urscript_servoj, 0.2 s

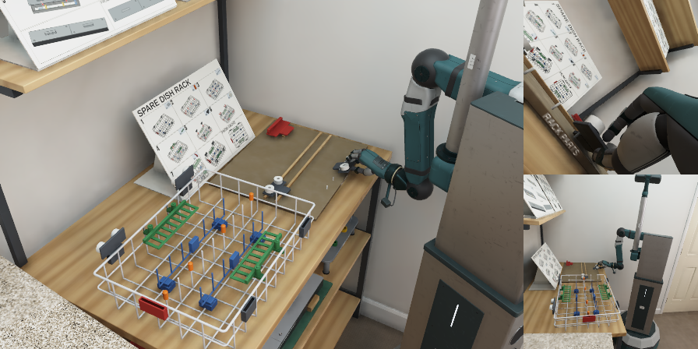R joints -100 76 115 -103 -12, -43 527 40, -2 82 -58, -27 55 79, 4, tips 16 33 124, 16 61 125, 6 44 74. Torso joints 751. Base. Camera -1061 -453 998, 46 67 -58, 82 -57 0
servoj([-1.7497, 1.3332, 2.0148, -1.7926, -0.2083])
rq_move(244)
set_thumb([0.016, 0.033, 0.124])
set_index([0.016, 0.061, 0.125])
set_middle([0.006, 0.044, 0.074])
set_torso([0.751])
set_base([0.000, 0.000, 0.0000])

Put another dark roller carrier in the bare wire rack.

servoj([-1.7513, 1.3405, 1.9982, -1.7946, -0.2060])
rq_move(241)
set_thumb([0.015, 0.032, 0.124])
set_index([0.015, 0.061, 0.125])
set_base([0.000, 0.000, 0.0003])
